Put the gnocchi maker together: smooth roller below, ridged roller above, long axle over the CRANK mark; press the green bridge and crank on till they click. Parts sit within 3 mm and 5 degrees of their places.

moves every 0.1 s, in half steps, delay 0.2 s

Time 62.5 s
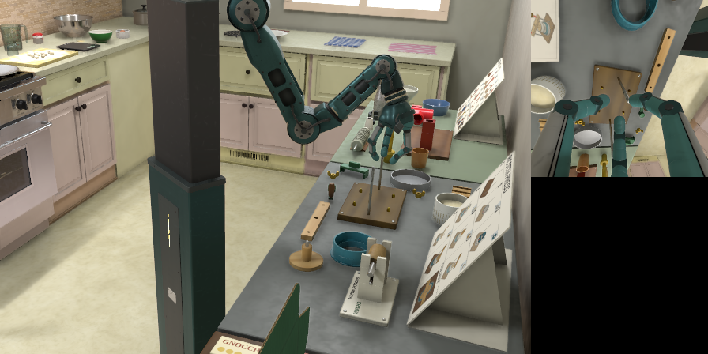C524 R586647634486599508420484557034t500474652i522513652m478513652e529629641

R512506606504480494500
R512512606504480494500
R509518605504480494500
R508524603501480493500
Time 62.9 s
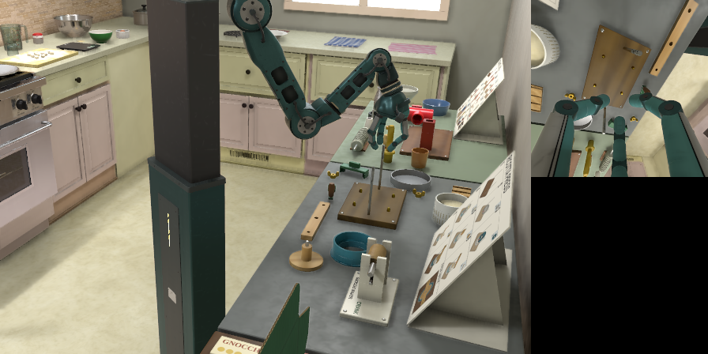C524 R589648661489599508410487541035t500474652i522513652m478513652e529628650

R506530602499482494500
R500536600499484494500
R493540599499484494500
R486544598499484494500
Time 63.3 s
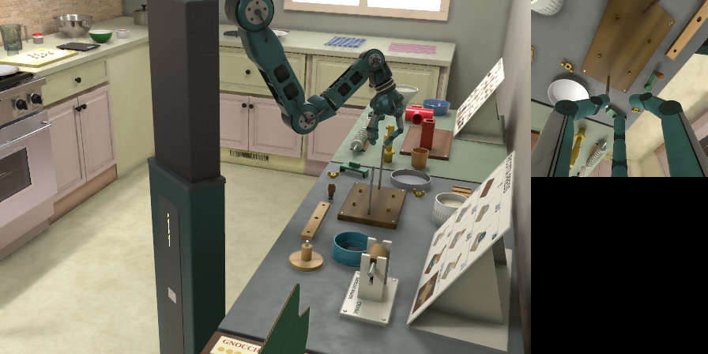C524 R591653680492599506405490530035t500474652i522513652m478513652e527628659

R483548595499484494500
R479552592498486495500
R476556589497486493500
R474560581497486493500
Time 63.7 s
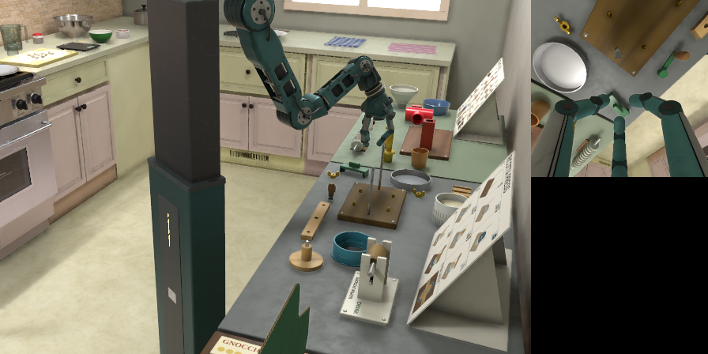C524 R587665704496600503402495517035t500474652i522513652m478513652e523627666

R476562570498486495500
R482558549498490496500
R493548523
R498532505
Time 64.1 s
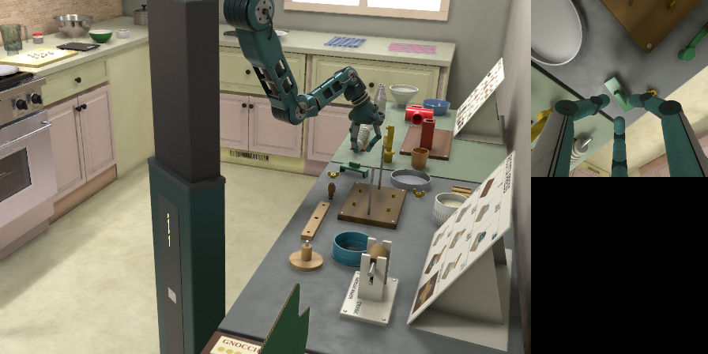C524 R583677718499600500400499508035t500474652i522513652m478513652e521626672

hold
hold
hold
hold
